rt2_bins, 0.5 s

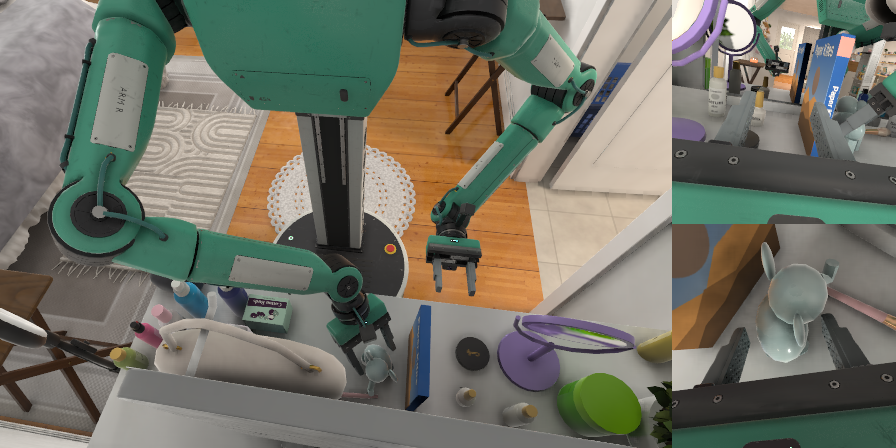R 482 176 50, 40 39 -83, 69 -73 -1, 71. L 337 326 105, 98 0 20, 0 -100 0, 55. Camera 672 163 831, -53 -12 -84, -15 99 -5

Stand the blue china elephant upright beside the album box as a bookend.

0 103 102 179 128 128 128 91 128 128 128 128 128 128 129
